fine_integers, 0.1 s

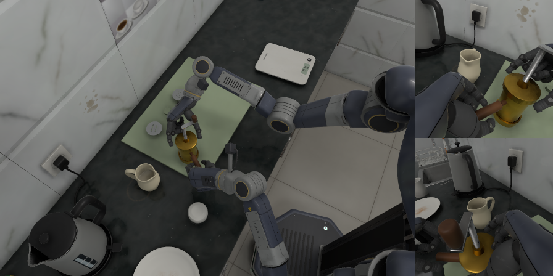R 605 -118 1020, -37 59 -72, 85 53 0, 54, tips 15 -1 124, 15 94 125, 6 43 74, -10 41 63, -22 40 58. L 543 -56 990, 34 -62 -71, -87 -49 0, 12, tips 15 -28 124, 15 -66 125, 6 -44 75, -10 -40 66, -21 -39 60. Base. Camera 379 317 1881, 16 -46 -87, -96 -27 -3
60493,-11812,102005,-11785,-21236,-4772,5448,1485,-90,12420,1526,9401,12517,648,4315,7386,-977,4077,6315,-2203,3971,5758,54312,-5554,99010,22323,-13130,9250,1168,1470,-2800,12407,1494,-6582,12513,637,-4354,7463,-998,-4010,6646,-2091,-3935,5965,0,0,0

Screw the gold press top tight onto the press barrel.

60423,-11776,102068,-9618,-22074,-3895,5457,1494,-92,12417,1531,9405,12515,649,4318,7400,-978,4078,6517,-2104,3952,5884,54266,-5537,99028,22318,-13134,9250,1187,1456,-2814,12406,1475,-6564,12505,648,-4352,7429,-1008,-4014,6661,-2097,-3932,5954,3,-2,1
